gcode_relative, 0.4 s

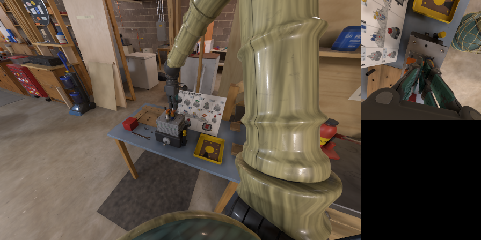R 702 -356 282, -1 2 -100, -59 81 2, 5. Base. Head -32 38. Camera 124 -47 682, 67 -42 -62, -53 -85 0

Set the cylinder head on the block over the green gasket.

G91 G1 X0.6 Y0.5 Z-6.8 A-0.2 B0.1 C0.1 S19.0
